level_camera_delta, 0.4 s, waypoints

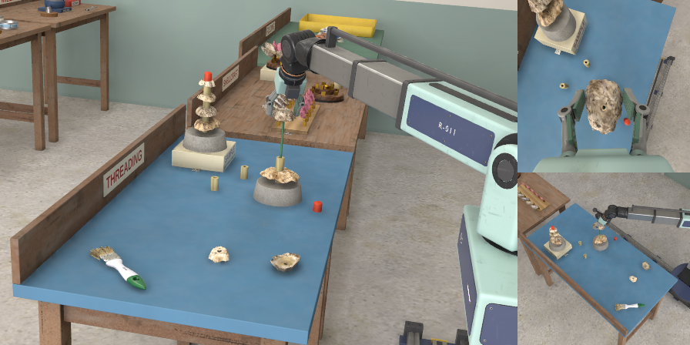R 97 490 1883, -9 85 52, 98 0 17, 62. Base. Camera 730, 2 33 94, 100 -7 0

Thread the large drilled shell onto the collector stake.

R500546497500500500488
